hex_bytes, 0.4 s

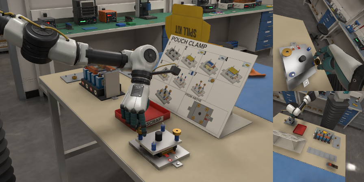R 8 439 723, 0 100 0, -29 0 -96, 5, tips -1 32 125, 31 60 126, 7 45 69, -10 41 62, -22 40 56. Base. Camera 514, 0 40 92, 100 1 0

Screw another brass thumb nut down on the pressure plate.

800800800800800800FFF85E8318047BC7C67EC800800800800800800800800800800800800
